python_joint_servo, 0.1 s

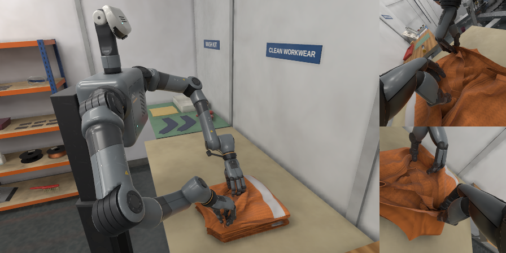R joints 21 58 -77 111 -12 -44 83, 439 -133 90, 6 1 -100, 95 29 6, 2, tips 15 34 125, 24 51 125, 6 54 126, -13 48 121. L joints 64 46 -104 99 64 -11 3, 491 18 111, 1 -7 -100, -27 96 -7, 44, tips 17 -17 123, 26 -77 124, 6 -77 125, -15 -77 121. Torso joints 845. Base. Camera 358 -856 791, -4 92 -38, 100 2 -6
right.servo_j([0.361, 1.013, -1.347, 1.930, -0.214, -0.762, 1.448])
right.gripper.move(0.002)
right.move_thumb(0.015, 0.034, 0.125)
right.move_index(0.024, 0.051, 0.125)
right.move_middle(0.006, 0.054, 0.126)
right.move_ring(-0.013, 0.048, 0.121)
left.servo_j([1.115, 0.812, -1.815, 1.722, 1.121, -0.194, 0.049])
left.gripper.move(0.044)
left.move_thumb(0.017, -0.017, 0.123)
left.move_index(0.026, -0.077, 0.124)
left.move_middle(0.006, -0.077, 0.125)
left.move_ring(-0.015, -0.077, 0.121)
torso.move(0.845)
base.move(0.000, 0.000, 0.000)

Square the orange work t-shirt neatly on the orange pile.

right.servo_j([0.362, 1.013, -1.347, 1.928, -0.212, -0.761, 1.447])
right.gripper.move(0.000)
right.move_thumb(0.018, 0.052, 0.119)
right.move_index(0.023, 0.042, 0.122)
right.move_middle(0.006, 0.047, 0.123)
left.servo_j([1.134, 0.795, -1.843, 1.695, 1.164, -0.168, 0.023])
left.move_thumb(0.017, -0.016, 0.123)
left.move_index(0.026, -0.077, 0.125)
left.move_middle(0.006, -0.077, 0.124)
